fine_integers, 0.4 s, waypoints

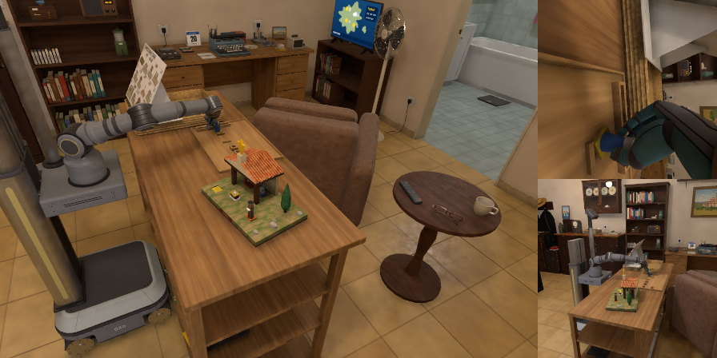R 633 141 45, 51 18 -84, -35 94 -1, 16, tips 12 24 105, 18 53 106, 3 51 105. Base. Camera 187 -1235 752, 39 72 -58, 89 -45 4
63252,14096,4485,-4552,25304,1263,1560,1228,2364,10487,1774,5295,10563,326,5074,10523,0,0,0

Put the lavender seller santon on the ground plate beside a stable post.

64138,13237,7554,-627,25613,160,64,1342,2983,10376,1776,4947,10480,336,4896,10447,4,2,0
